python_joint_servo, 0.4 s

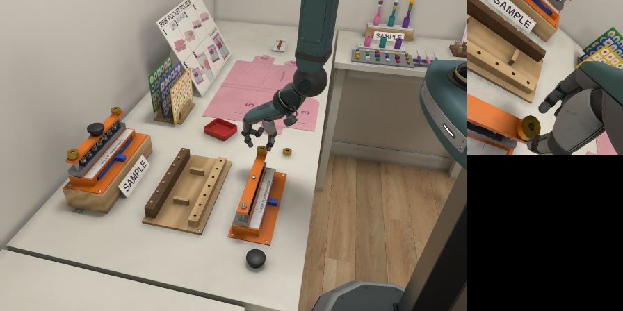R joints 24 52 128 -37 0, 468 -165 899, 0 0 -100, 92 -40 0, 20, tips 8 20 124, 15 67 125, 6 43 74. Torso joints 801. Base. Camera 468 657 1486, 6 -79 -60, -100 -8 0
arm.servo_j([0.415, 0.914, 2.233, -0.649, -0.004])
arm.gripper.move(0.020)
arm.move_thumb(0.008, 0.020, 0.124)
arm.move_index(0.015, 0.067, 0.125)
arm.move_middle(0.006, 0.043, 0.074)
torso.move(0.801)
base.move(0.000, 0.000, 0.000)

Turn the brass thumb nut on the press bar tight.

arm.servo_j([0.361, 0.907, 2.318, -0.727, -0.001])
arm.gripper.move(0.013)
arm.move_thumb(0.019, 0.029, 0.124)
arm.move_index(0.015, 0.069, 0.125)
arm.move_middle(0.006, 0.043, 0.073)
base.move(0.000, 0.000, 0.001)
